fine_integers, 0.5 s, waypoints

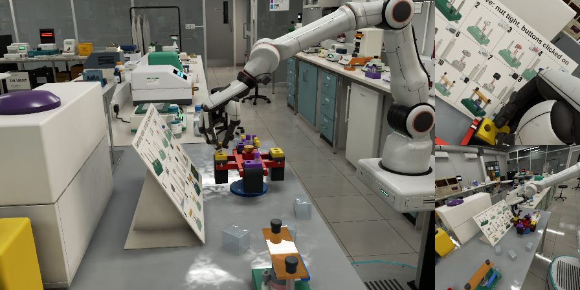R 711 60 1004, 3 2 -100, 100 -4 3, 5, tips 21 52 176, 34 77 178, 9 80 178, -14 61 80, -31 59 73. Base. Camera 839 1198 1374, -10 -94 -31, -99 11 -2
71131,5950,100421,22617,21752,582,517,2127,5189,17602,3387,7685,17811,876,7986,17763,-1398,6109,7961,-3115,5920,7255,0,0,0

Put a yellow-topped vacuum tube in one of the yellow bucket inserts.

71140,5951,100429,22612,21751,584,1361,2109,4680,17620,3361,8234,17822,903,8482,17780,-1406,6077,8045,-3088,5869,7357,1,-3,0
